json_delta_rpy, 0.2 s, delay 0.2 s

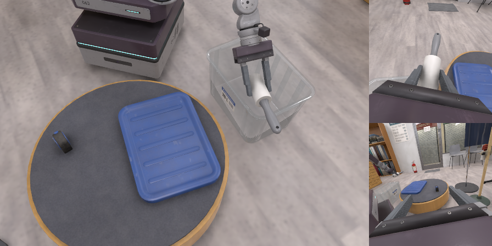R 324 -367 451, 63 76 -18, 77 -63 7, 110. L 441 635 374, 58 39 -71, 47 -88 -9, 51. Camera 1080 584 1126, -51 -16 -84, -28 96 -1

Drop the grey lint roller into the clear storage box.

{"left": {"position": {"x": -47.0, "y": -2.3, "z": -6.6}, "rotation": {"roll": -2.5, "pitch": 2.9, "yaw": 0.2}, "grip": 0.37}}
